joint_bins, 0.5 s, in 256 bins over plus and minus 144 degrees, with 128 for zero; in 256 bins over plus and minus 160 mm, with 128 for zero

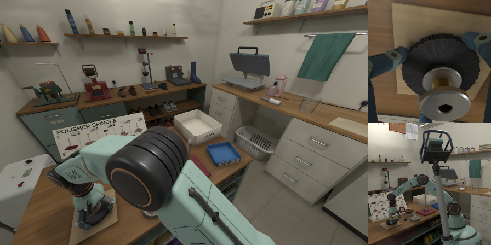R joints -37 32 82 -8 57 -25, 439 338 35, 0 0 -100, 41 91 0, 88, tips 0 -38 146, 54 20 147, -56 22 147. Torso joints 162. Base. Camera 57 164 613, 72 -44 -54, -52 -85 0

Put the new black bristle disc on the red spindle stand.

130 121 128 129 135 128 131 128 128 128 128 129 128 128 128 128 128 128 128 128
